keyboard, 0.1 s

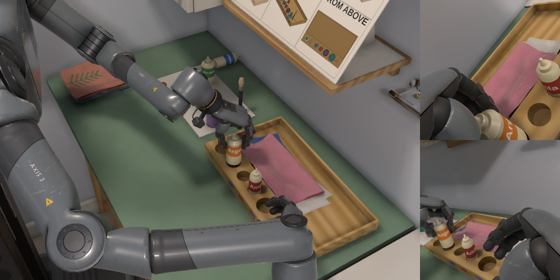R 104 814 619, -50 64 59, 71 -8 70, 50, tips 16 14 124, 27 80 124, 6 80 125, -16 80 121. L 58 879 911, 1 100 2, -99 1 -14, 32, tips 17 -21 124, 26 -70 125, 6 -69 125, -14 -43 56. Camera 991, -1 69 72, 100 1 0

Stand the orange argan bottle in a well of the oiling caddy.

L> f2 x15
